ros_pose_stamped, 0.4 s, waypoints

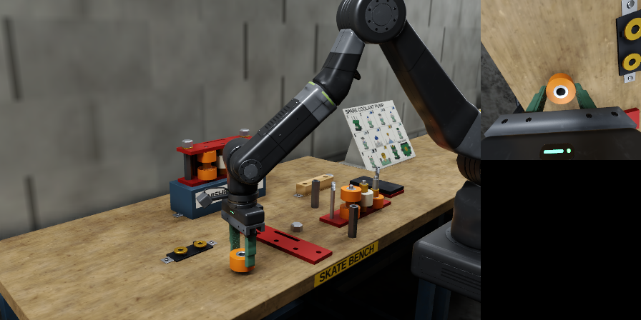R 408 427 37, 0 0 -100, 98 -21 0, 55. Base. Camera -263 1031 504, 72 -64 -26, -67 -74 -1
pose: {position: {x: 0.4079, y: 0.4270, z: 0.0370}, orientation: {x: -0.779, y: -0.627, z: -0.001, w: 0.000}}
gripper: {position: 0.0547}
base: {forward: 0.0000, left: 0.0000, turn_left: 0.000}

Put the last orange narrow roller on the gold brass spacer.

pose: {position: {x: 0.4099, y: 0.2895, z: 0.0963}, orientation: {x: -0.779, y: -0.627, z: -0.001, w: 0.000}}
gripper: {position: 0.0447}
base: {forward: 0.0000, left: 0.0001, turn_left: 0.000}
